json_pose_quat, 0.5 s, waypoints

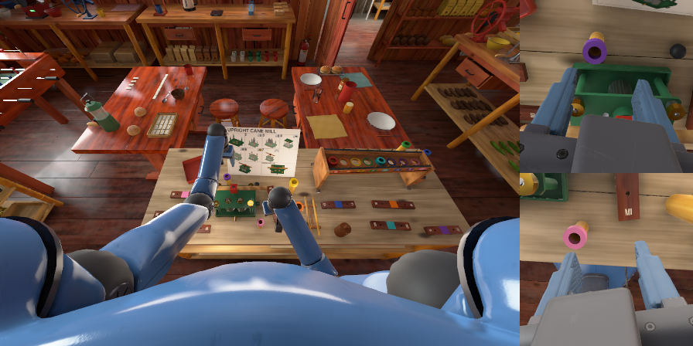R 372 -55 999, 15 3 -99, 24 -97 0, 57. L 631 176 1009, 3 -1 -100, -13 -99 1, 58. Base. Head 0 57. Camera 100 4 1742, 54 0 -84, 0 -100 0
{"right": {"position": [0.372, -0.055, 0.999], "rotation": [0.007, -0.990, -0.120, -0.077], "gripper": 0.057}, "left": {"position": [0.631, 0.176, 1.009], "rotation": [0.006, 0.998, -0.063, 0.014], "gripper": 0.058}, "base": [0.000, 0.000, 0.000], "head": [0.001, 1.002]}

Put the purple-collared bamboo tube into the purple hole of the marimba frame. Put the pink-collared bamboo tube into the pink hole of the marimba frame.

{"right": {"position": [0.372, -0.058, 0.999], "rotation": [0.008, -0.990, -0.120, -0.078]}, "left": {"position": [0.631, 0.174, 1.010], "rotation": [0.005, 0.998, -0.064, 0.014]}, "base": [0.001, 0.037, 0.000]}
